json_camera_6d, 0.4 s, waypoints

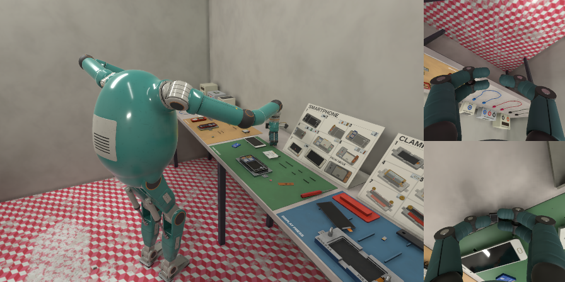R 358 18 1445, 1 91 41, -2 41 -91, 9, tips 0 -14 129, 12 12 131, -12 12 131. L -423 -230 1739, 31 73 61, -82 -11 55, 14, tips 0 16 129, 12 -15 131, -12 -15 131. Base. Camera 626, -2 -91 -42
{"right": {"position": [0.358, 0.018, 1.445], "rotation": [1.000, 0.000, -0.023, -0.021, 0.408, -0.913], "gripper": 0.009, "thumb": [0.000, -0.014, 0.129], "index": [0.012, 0.012, 0.131], "middle": [-0.012, 0.012, 0.131]}, "left": {"position": [-0.423, -0.230, 1.739], "rotation": [-0.473, 0.674, -0.567, -0.824, -0.111, 0.555], "gripper": 0.014, "thumb": [0.000, 0.016, 0.129], "index": [0.012, -0.015, 0.131], "middle": [-0.012, -0.015, 0.131]}, "base": [0.000, 0.000, 0.000]}

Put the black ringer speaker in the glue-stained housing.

{"right": {"position": [0.357, 0.001, 1.437], "rotation": [1.000, 0.000, -0.023, -0.021, 0.408, -0.913], "gripper": 0.000, "thumb": [0.000, -0.011, 0.128], "index": [0.012, 0.011, 0.130], "middle": [-0.012, 0.010, 0.130]}, "left": {"position": [-0.423, -0.230, 1.739], "rotation": [-0.473, 0.674, -0.567, -0.824, -0.111, 0.555], "gripper": 0.014, "thumb": [0.000, 0.016, 0.129], "index": [0.012, -0.014, 0.131], "middle": [-0.012, -0.014, 0.131]}, "base": [0.000, 0.000, 0.000]}
